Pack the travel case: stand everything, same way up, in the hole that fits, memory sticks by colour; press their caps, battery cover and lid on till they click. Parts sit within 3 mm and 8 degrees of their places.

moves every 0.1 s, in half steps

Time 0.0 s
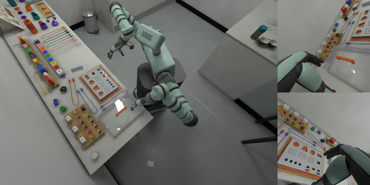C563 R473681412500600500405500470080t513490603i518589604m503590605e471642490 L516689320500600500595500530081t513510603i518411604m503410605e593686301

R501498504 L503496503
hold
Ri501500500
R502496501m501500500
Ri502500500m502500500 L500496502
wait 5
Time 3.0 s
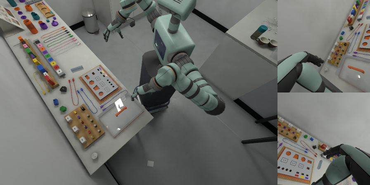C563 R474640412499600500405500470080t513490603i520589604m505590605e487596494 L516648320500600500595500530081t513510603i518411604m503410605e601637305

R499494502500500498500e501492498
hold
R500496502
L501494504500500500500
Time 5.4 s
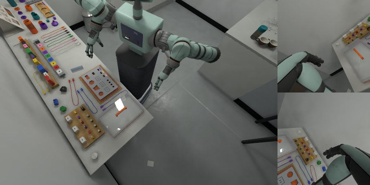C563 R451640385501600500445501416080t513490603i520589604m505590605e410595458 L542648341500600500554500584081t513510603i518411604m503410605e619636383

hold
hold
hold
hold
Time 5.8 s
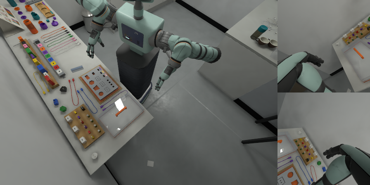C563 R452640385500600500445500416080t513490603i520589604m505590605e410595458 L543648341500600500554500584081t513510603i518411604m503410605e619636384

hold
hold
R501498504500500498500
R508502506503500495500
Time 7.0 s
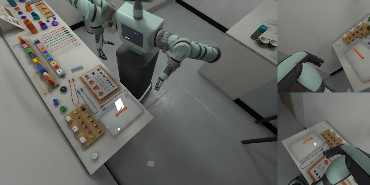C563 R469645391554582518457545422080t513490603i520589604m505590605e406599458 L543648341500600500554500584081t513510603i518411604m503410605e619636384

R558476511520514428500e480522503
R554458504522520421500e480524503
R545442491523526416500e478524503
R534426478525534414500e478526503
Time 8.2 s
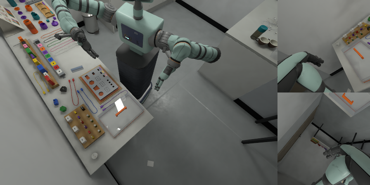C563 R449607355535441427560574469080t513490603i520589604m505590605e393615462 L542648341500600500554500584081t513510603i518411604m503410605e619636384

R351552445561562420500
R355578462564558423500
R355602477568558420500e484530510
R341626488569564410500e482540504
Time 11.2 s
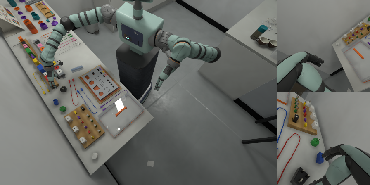C563 R356726378500600500495500400068t513500605i520580605m505580605e384658464 L542648341500600500554500584081t513510603i518411604m503410605e619636384

R502584501t500501500i500498500m500498500
R503560503
R500528502
R501506504
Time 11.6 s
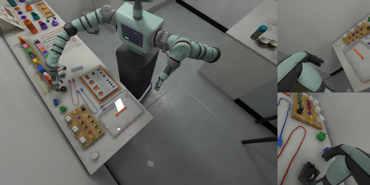C563 R356738378500600500495500400065t513501605i520578605m505579605e386667462 L542648341500600500554500584081t513510603i518411604m503410605e619636384

hold
R500496502
hold
hold
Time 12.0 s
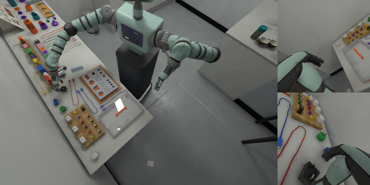C563 R356738378500600500495500400066t513500605i520578605m505579605e386667462 L542648341500600500554500584081t513510603i518411604m503410605e619636384

R500510502t500502500i500498500m500497500
R501522504500502500500t500505500i500496500m500495500
R501534504i500496500
R501540504t500504500i500496500m500495500
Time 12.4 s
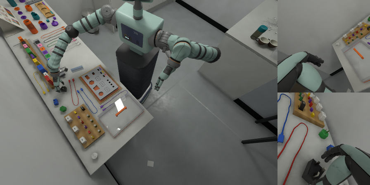C563 R356744378500600500495500400057t513504605i520575605m505574605e388671460 L542648341500600500554500584081t513510603i518411604m503410605e619636384

R501534504t500504500i500496500m500495500
R502522501500500500500t500504500i500496500m500495500
R502510501t500504500i500495500m500495500
Rt500504500i500495500m500495500
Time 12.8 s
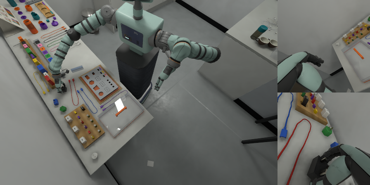C563 R356749378500600500494500400048t513509605i520569605m505569605e390675458 L542648341500600500554500584081t513510603i518411604m503410605e619636384

Rt500504500i500495500m500495500
Rt500504500i500495500m500495500
Rt500504500i500495500m500495500
Rt500504500i500495500m500495500
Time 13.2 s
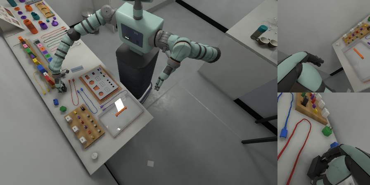C563 R356749378500600500494500400038t513512605i520563605m505563606e390675458 L542648341500600500554500584081t513510603i518411604m503410605e619636384

Rt500499500i500495500m500499500
Rt500501500i500499500m500499500
Rt500508499i500498499m500497499
Rt501516498i500495499m500493498
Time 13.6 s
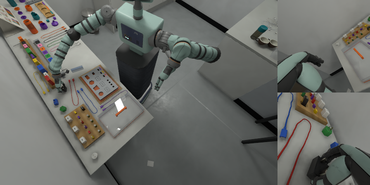C563 R356749378500600500494500400037t513513605i520562605m505562605e390675458 L542648341500600500554500584081t513510603i518411604m503410605e619636384

R503494503500498500500t501521496i499491498m500490497
R513484503500488500500t502526493i499488497m500487495
R525472502500476500500t502526493i498487497e491484506
R540470503500462500500t502528492i498485497m499485495e493486506
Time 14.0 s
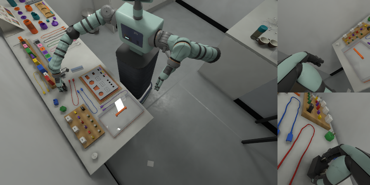C563 R360745378500600501507501400034t513515604i520562605m506561605e389673459 L542648341500600500554500584081t513510603i518411604m503410605e619636384

R551470507500450500500e497494505
R563470506500440500500e500498500
R571472506500432498500e504500491
R576474507500428498500
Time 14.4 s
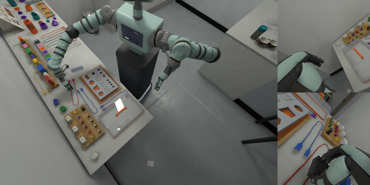C563 R374740379500600500552500414034t513514605i519561606m505561605e388672460 L542648341500600500554500584081t513510603i518411604m503410605e619636384

R575474505500428500500
R575476505500426500500
R576478507501426498500
R576478507501428498500
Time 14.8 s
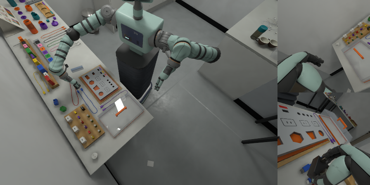C563 R390735380500600500589500454034t513514605i519561606m505561605e390672455 L542648341500600500554500584081t513510603i518411604m503410605e619636384

R576480507502428500500
R576482507500426500500
R576484507500426500500
R576486507502428500500
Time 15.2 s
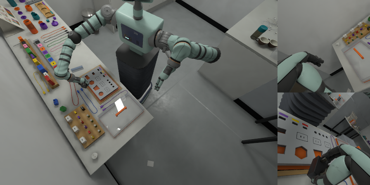C563 R406732381499600500600501508034t513515605i519561606m505561605e395672447 L542648341500600500554500584081t513510603i518411604m503410605e619636384

R576490507502428500500
R574496507502428500500
R571502506500432500500
R557516505500446500500
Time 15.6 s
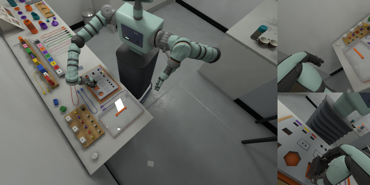C563 R422733381500600500583500556034t513515605i519561606m505561605e403673437 L543648341500600500554500584081t513510603i518411604m503410605e619636384

R538526505502462500500
R519518504500480500500
hold
R499498504500500498500
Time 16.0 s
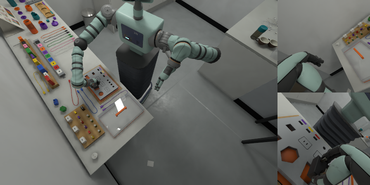C563 R426736381500600500574500567034t513515605i519561606m505561605e408675433 L542648341500600500554500584081t513510603i518411604m503410605e619636384

hold
hold
hold
hold
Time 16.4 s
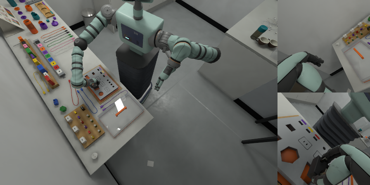C563 R426736381500600500575500567034t513515605i519561606m505561605e408675433 L543648341500600500554500584081t513510603i518411604m503410605e619636384

hold
R499498504
hold
hold
hold
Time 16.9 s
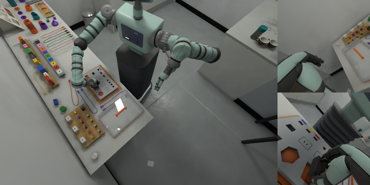C563 R426736382500600500575500567034t513515605i519561606m505561605e407675434 L542648341500600500554500584081t513510603i518411604m503410605e619636384

R499506502499500504500
R499514502500500508500
R499518502
R499518504500500502500
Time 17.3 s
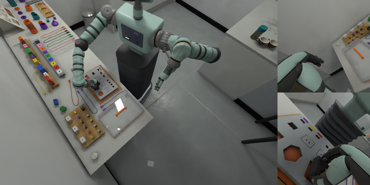C563 R425740382497600501575502567034t513515605i519561606m505561605e409676433 L543648341500600500554500584081t513510603i518411604m503410605e619636384

R499516504
R499514502
R499514502
R500514502
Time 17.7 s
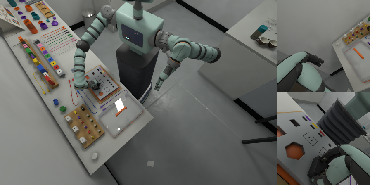C563 R425744382496600501575502567034t513515605i519561606m505561605e411679432 L543648341500600500554500584081t513510603i518411604m503410605e619636384

hold
hold
R499498504
hold
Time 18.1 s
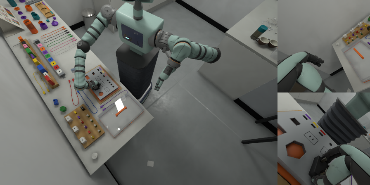C563 R425745382496600501575502567034t513515605i519561606m505561605e411679432 L542648341500600500554500584081t513510603i518411604m503410605e619636384

Rt501521495i500489497m500489497
R500496502t500507499i500496499m500496499
R500494502t500499500i500501500m500501500
R499494502t500499500i499502500
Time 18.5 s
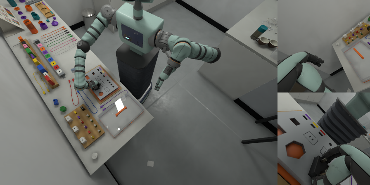C563 R425745382496600501575502567037t512513605i520563606m505563605e411679432 L543648341500600500554500584081t513510603i518411604m503410605e619636384

R499494502t500499500i499502500m500502500
R498494500t500498500i500502500m500502500
R498494500t500495500i500505500m500505500
R499494502t500491500i500510500m500510500
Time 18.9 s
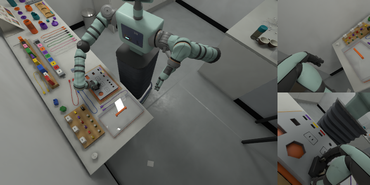C563 R425744381496600501575502567044t512509605i519567606m505567606e411679432 L542648341500600500554500584081t513510603i518411604m503410605e619636384

R499488504t500494500i500508500
R499466504
R501442504i501502500
R500418502
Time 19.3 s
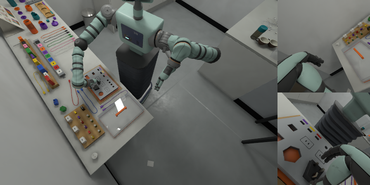C563 R425735381496600500575503567056t512505605i520573606m505574606e408675433 L542648341500600500554500584081t513510603i518411604m503410605e619636384

R499404502
R499408504
R499426504
R500458502
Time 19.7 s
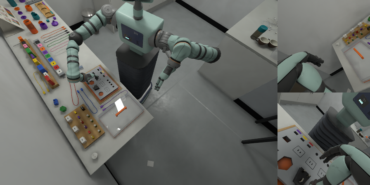C563 R425718381496600500575503567057t512505605i520574606m505574606e403665434 L543648341500600500554500584081t513510603i518411604m503410605e619636384

R500486502
hold
hold
R499496502 L499500504
R499494502e497496497 L499508504e500510498
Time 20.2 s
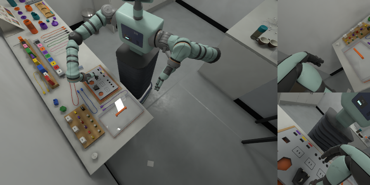C563 R425717381496600501575502567057t512505605i520574606m505574606e403664434 L542649341500600500554500584081t513510603i518411604m503410605e619636384

Re489500498 L499518502e497522495
Re485510497 L500526500e496534493
Re485514497 L500528500e496538491
R500496502e487512497 L499524502e496536491
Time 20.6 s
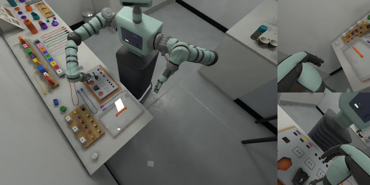C563 R425717381496600500575502567057t512505605i520574606m505574606e400665434 L542655341500600500554500584081t513510603i518411604m503410605e618643383

R501498504e489512498 L499518506e496530493
Re495512497 L502508508e497520495
hold
hold
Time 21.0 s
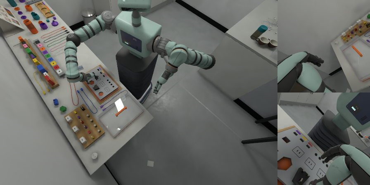C563 R425717381496600500575502567057t512505605i520574606m505574606e398667434 L542658341500600500554500584081t513510603i518411604m503410605e618648381

hold
hold
hold
B500502500
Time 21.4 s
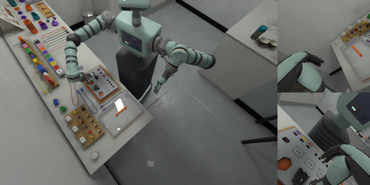C563 R425717381496600501575502567057t512505605i520574606m505574606e398667434 L543658341500600500554500584081t513510603i518411604m503410605e618648382

B502509499
B505522497
B509535494
L514504490 B512546492
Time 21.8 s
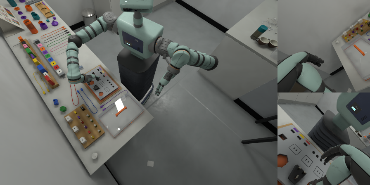C563 R429717377497600500575502566057t512504605i520574606m505574606e404667428 L546657336501600499555500583081t513510603i518411604m503410605e623648374

B513553492
B514557492
B514558491
B513555491
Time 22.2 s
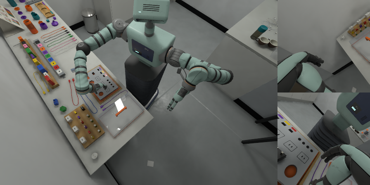C563 R446717359496600501577502564057t512504605i520574606m505574606e420667413 L562658314500600500557500582081t513510603i518411604m503410605e638648352

B512548492
B510539494
B507528496
B503514498
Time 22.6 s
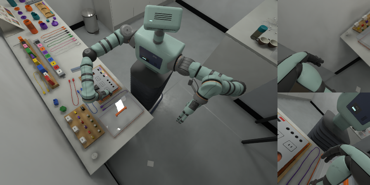C563 R456717346496600501578502562057t512504605i520574606m505574606e431667401 L571658300500600501559500581081t513510603i518411604m503410605e648648337

hold
hold
hold
hold
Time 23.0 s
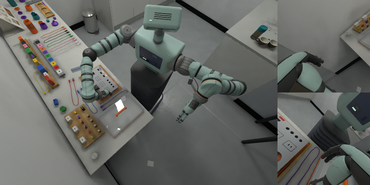C563 R455717348497600500578502562057t512505605i520574606m505574606e432667401 L570657301501600500559500581081t513510603i518411604m503410605e649648336

hold
hold
hold
hold
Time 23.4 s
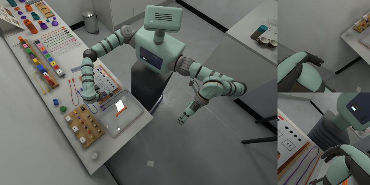C563 R456717346496600501578502562057t512505605i520574606m505574606e432667400 L572658300500600500559500581081t513510603i518411604m503410605e649648336

hold
R497496503500502500500
R487492499500512500500e497506505
R473484498500524500500e491504512
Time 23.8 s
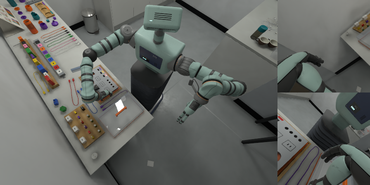C563 R455717346497600501581502559057t512504605i520574606m505574606e432667401 L571658300500600500559500581081t513510603i518411604m503410605e649648336

R456478498500538500500
R443472495500550498500
R433468495498560499500
R426464493498566500500
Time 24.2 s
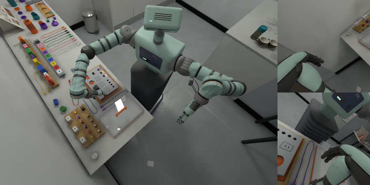C563 R443711345498600502596502527057t512504605i520574606m505574606e427666407 L571658300500600500559500581081t513510603i518411604m503410605e649648336

R422462492500568500500e484494528
R422462492500568500500e487504524
R420464492498570500500e486504528
R422466492498570500500
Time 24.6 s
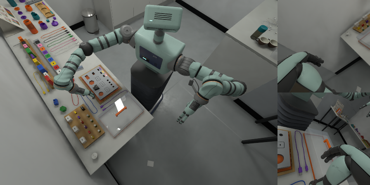C563 R426704342499600503597501474057t512504605i520574606m505574606e424665414 L571658300500600500559500581081t513510603i518411604m503410605e649648336

R422466492498570500500
R420464492498570500500
R422466492498570500500
R424468491499568502500
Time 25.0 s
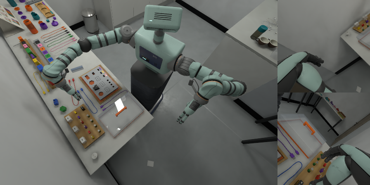C563 R408697340501600502569501428057t512504605i520574606m505574606e421661419 L571658300500600500559500581081t513510603i518411604m503410605e649648336

R422468492499570502500
R422468492499570502500
R422470492499570502500
R424474489499570502500
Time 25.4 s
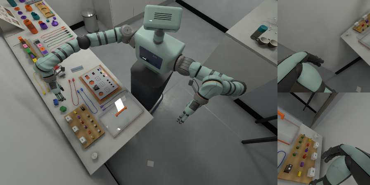C563 R391690338502600501523501403057t512504605i520574606m505574606e421657420 L571658300500600500559500581081t513510603i518411604m503410605e649648336

R425480489499570502500e509474488
R430486490499566504500
R443502493499552504500
R460516495499536502500
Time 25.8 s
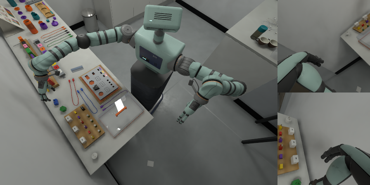C563 R375688336501600500476500403057t512504605i520574606m505574606e423653416 L571658300500600500559500581081t513510603i518411604m503410605e649648336

R479514499500520502500
hold
hold
hold
